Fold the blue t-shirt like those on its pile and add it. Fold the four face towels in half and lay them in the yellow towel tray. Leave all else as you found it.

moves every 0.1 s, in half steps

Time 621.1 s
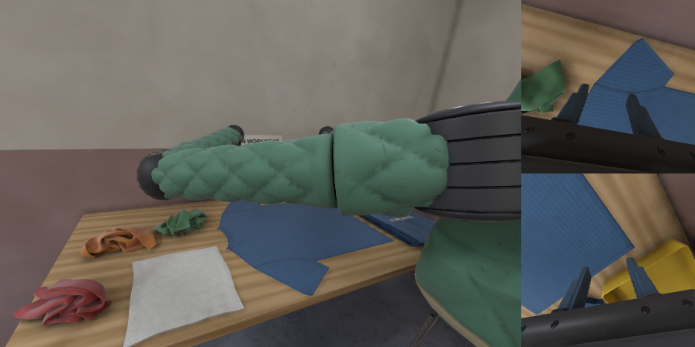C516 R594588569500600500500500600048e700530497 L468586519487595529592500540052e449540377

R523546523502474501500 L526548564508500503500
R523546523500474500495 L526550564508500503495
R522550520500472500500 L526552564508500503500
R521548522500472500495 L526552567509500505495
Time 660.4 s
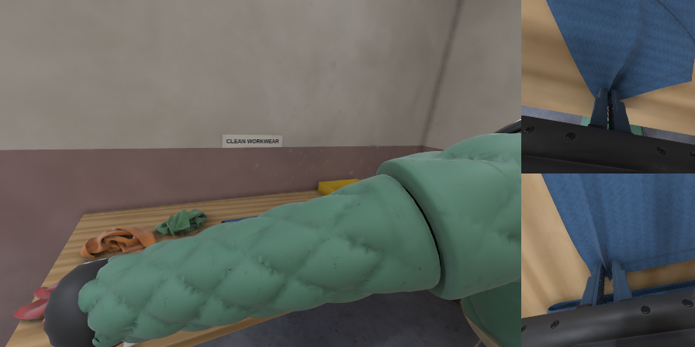C516 R648631482500600500460500592013e766544452 L546631399492598520592499540004e451566313

R501502498
R501502498500500500497
hold
hold
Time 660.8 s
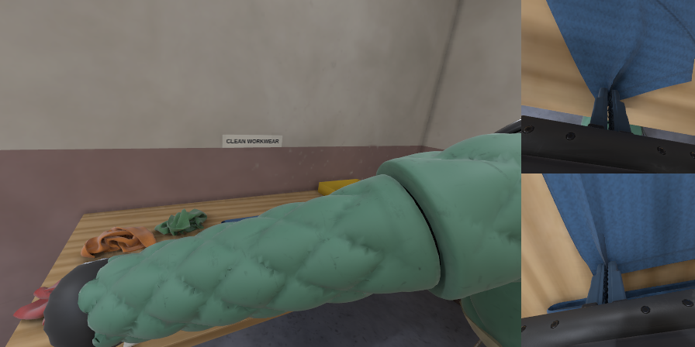C516 R648631482500600500460500592003e766544452 L546631399492598520592499540004e451566313

R500502497500500500495
hold
hold
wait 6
R501498498 L497492500497500500500
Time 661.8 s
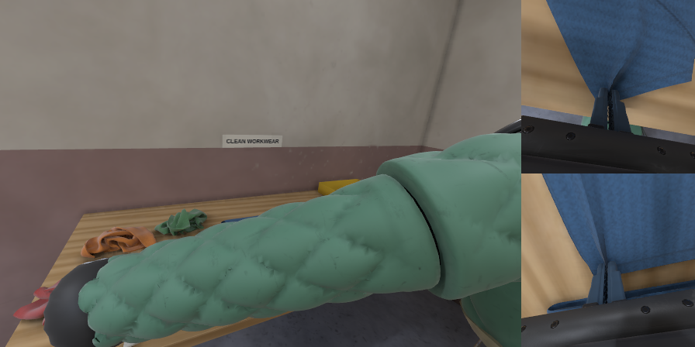C516 R648631482500600500460500592002e766544452 L546631399492598520592499540004e451566313

R500494500498500499500 L496478505
R499488502496500499500 L495462509496500499495
R497482500496500499500 L493452515491502498500
R499478502497500498500 L491452518490502497500
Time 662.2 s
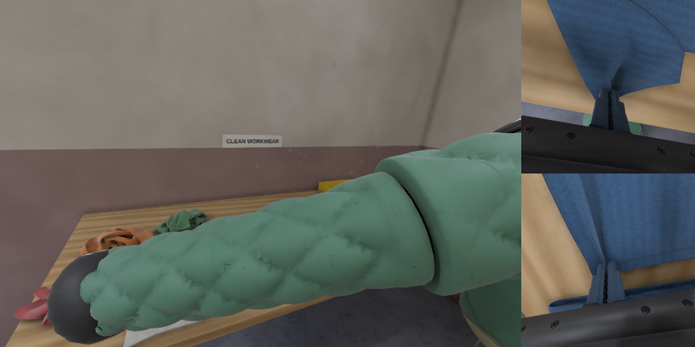C516 R647629483500600498460502592002e766543453 L545624402493599515592501540002e451564316

R499478502495500496500 L490458523491500495500
R498478503494500498500 L489462527489500494500
R495480506494500498500 L485466532487500494500
R495480509492500497500 L483470538484500495500
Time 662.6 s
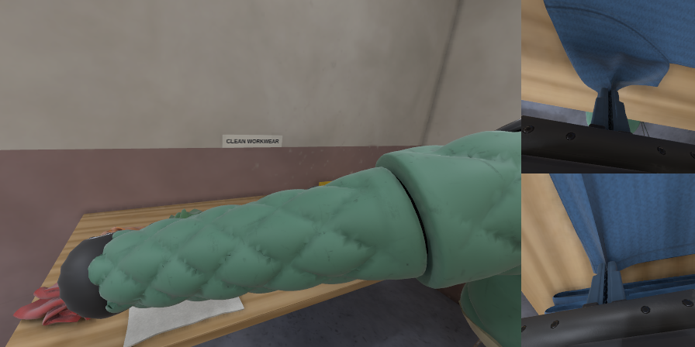C516 R647625484502600494460507591002e764542454 L543616408497600506592500540002e450560321

R495480509492500497500 L480472541485500493500e502484542
R495482509492500497500 L482476542485500493500
R494484508492500497500 L480480541483500492500
R494488508492500497500 L482490539485500493500
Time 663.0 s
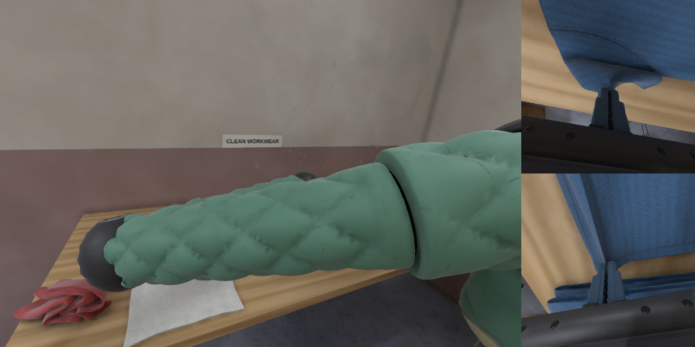C516 R645622487505599488460513591002e761541456 L538611418502600494592501540002e451557330

R496490512492500497500 L480494541485500493500
R493490515492500497500 L480496541485500493500
R490492515491500495500 L481496543485500493500
R491494518491500495500 L479498542485500496500
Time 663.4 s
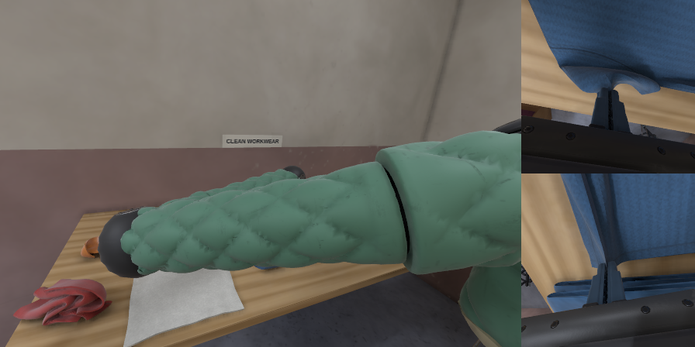C516 R644620490508598481461520590002e757542459 L534610428508598482592500540002e453558338

R492494519491500495500 L478498544487500494500
R491492518491500495500 L481496543485500493500
R489494520491500495500 L481496543485500493500
R488496521491500495500e460502522 L479498542487500494500e520498552
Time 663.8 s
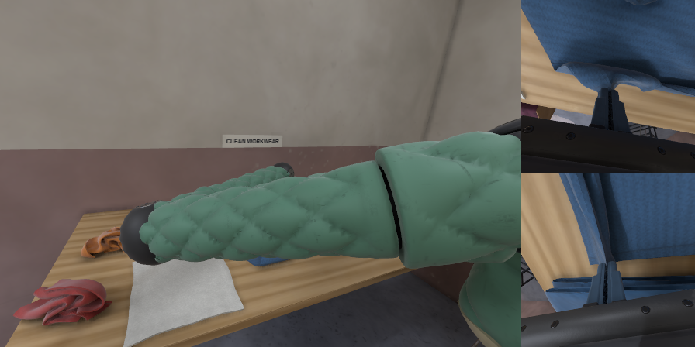C516 R642620495511596474461528588002e752543462 L530610438512595470592501540002e456558346

R489496520491500495500 L479498542487500494500e522496553
R491496521492500497500 L479500542485500493500e521486557
R489500520492500497500 L483504540487500494500e518474558
R490500523491500495500 L480504541487500494500e518468561
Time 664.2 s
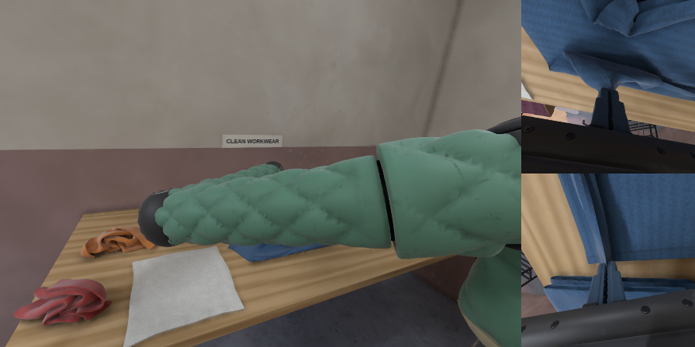C516 R640620500514594468462535586002e745542465 L525611448517590459592501540002e459554357

R488502521491500495500 L480508541487500494500e523472561
R488502521494500495500 L479510542487500494500e528486561
R490502523494500495500 L480512541487500494500e533488562
R488504521492500497500 L482516539487500494500e534482563
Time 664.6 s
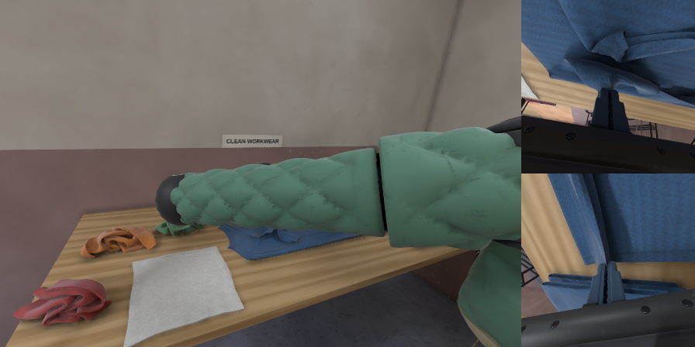C516 R637621506517591462464542583002e738544468 L521614457521584450592501540002e464549368

R488504524492500497500 L482514539489500494500e536478567
R489504520492500497500 L485512532492500497500e532484553
R493500512 L488508521494500498500e529490546
R496498505498500499500 L494504508
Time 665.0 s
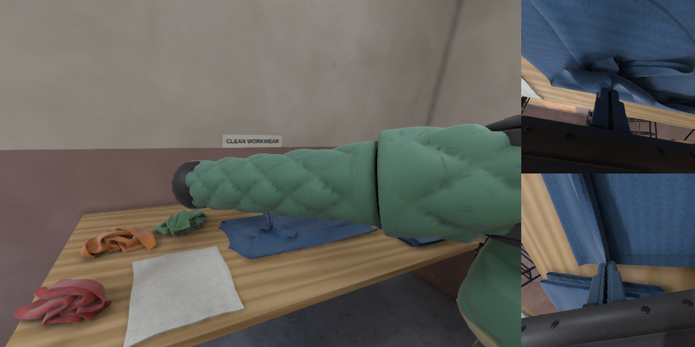C516 R635623511518588457465547581002e732545470 L518617465524579443592501539002e468544377

hold
hold
hold
hold
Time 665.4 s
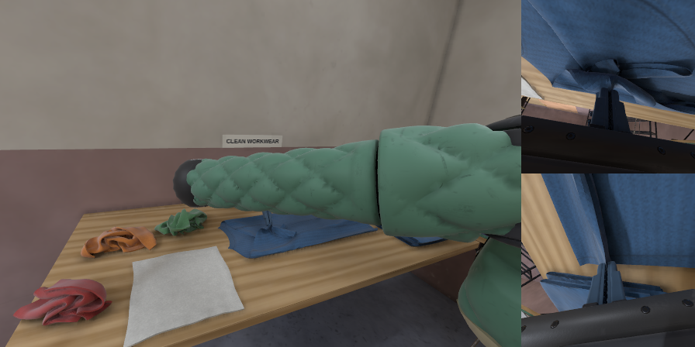C516 R635623511519588457465547581002e732545471 L518617465524579443592501540002e469544377

hold
L500498500
L500498500
L498498499
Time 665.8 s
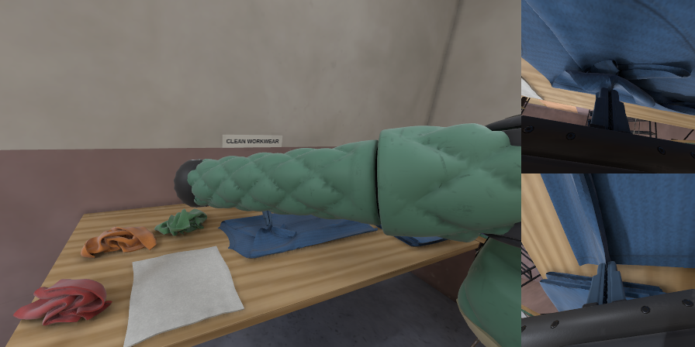C516 R635623511519588457465547581002e732545471 L518617466524579443592501540002e469544378

hold
hold
hold
hold
hold
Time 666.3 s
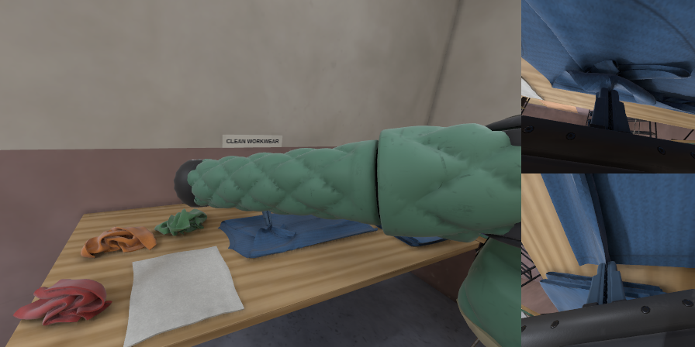C516 R635623511519588457465547581002e732545471 L518617466524579443592501540002e469544378

R497498500498500499500 L496500505498500499500
R496500505 L493504512497500498500
R497502508496500499500 L489510520497500498500
R495502509494500498500 L487514526494500498500e540498550
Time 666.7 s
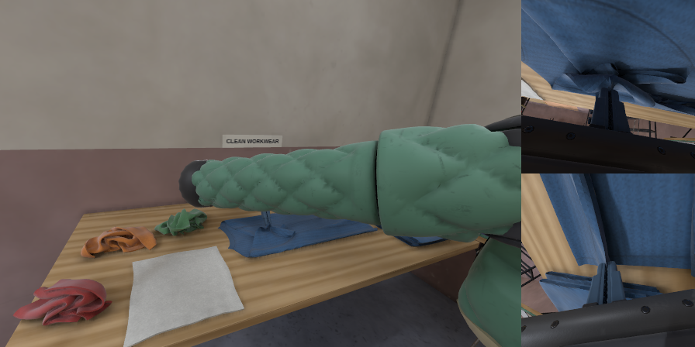C516 R635623512519587455465549580002e730546471 L516619469525577442592500540002e471545381

R493504509495500496500 L486514527494500498500e544490558
R493504509495500496500 L486510530497500498500e546498557
R494502511494500498500 L485512529497498498500e549510551
R494502511494500498500 L485512529496498499500
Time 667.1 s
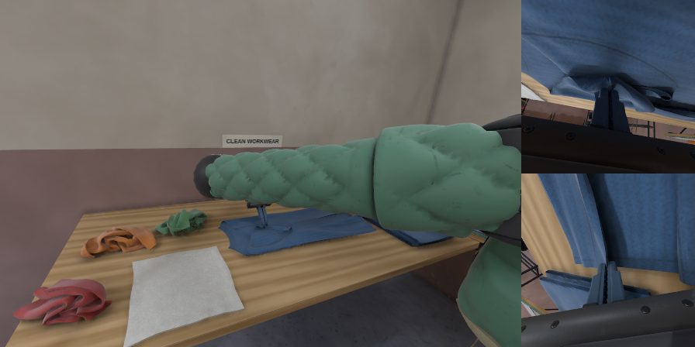C516 R633625515521585451466553578002e725547472 L513622476527574438592500540002e478543389

R493504509495500496500 L486514527494500498500
R493504509495498496500 L484514526495502496500
R495502509 L488510521497500498500
R496500505497500498500 L492506514
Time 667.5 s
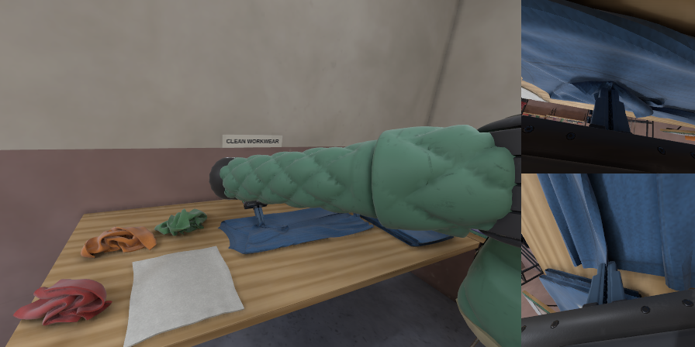C516 R632627518523582448467557575002e720548474 L510626482529571435591499541002e486546396

L496502505500500500500
hold
R500496497
hold
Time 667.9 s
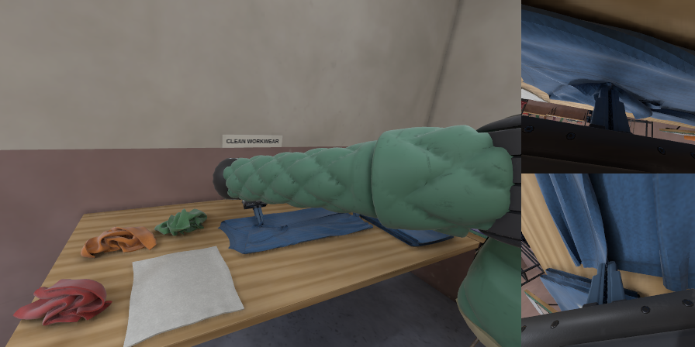C516 R632627518523582447467558575002e719548474 L510626483529570435591499541002e487546397

hold
R500496500500500500510 L500498497500500500513
R499494502500500503523 L497496500499502502526
R496490505502502501500 L493492505502502501500
